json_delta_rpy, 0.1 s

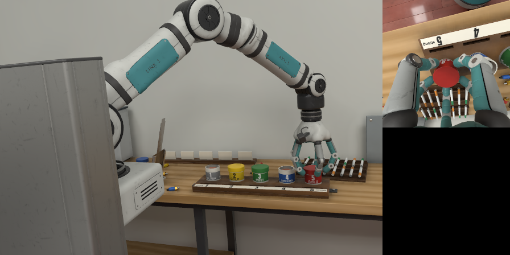R 560 -406 62, 0 0 -100, 91 42 0, 58, tips 0 -37 145, 36 -12 146, 22 30 146, -21 29 145, -34 -11 145. Base. Camera -591 -510 427, 91 38 -18, 37 -92 -9

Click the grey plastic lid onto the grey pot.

{"arm": {"position": {"x": -0.2, "y": 0.3, "z": 3.5}, "grip": 0.37, "thumb": {"thumb_x": 0.0, "thumb_y": -1.0, "thumb_z": 0.6}, "ring": {"ring_x": -1.1, "ring_y": 0.7, "ring_z": 0.9}, "little": {"little_x": -1.1, "little_y": -0.6, "little_z": 1.1}}}
